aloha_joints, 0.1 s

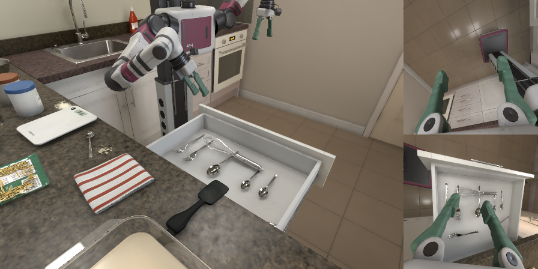R joints 26 57 115 -95 97 -52, 393 -221 1016, 25 44 -86, 96 -5 26, 45. L joints 9 131 124 -50 76 -152, 271 287 1122, 0 0 -100, 0 -100 0, 100. Torso joints 741. Camera 1004 -731 1368, -63 53 -57, 65 76 0
[0.156, 2.286, 2.159, -0.874, 1.330, -2.649, 1.00, 0.450, 1.000, 2.000, -1.655, 1.689, -0.911, 0.45, 0.741]

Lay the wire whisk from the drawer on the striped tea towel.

[0.155, 2.286, 2.159, -0.874, 1.330, -2.650, 1.00, 0.430, 0.837, 1.933, -1.875, 1.640, -0.740, 0.45, 0.741]
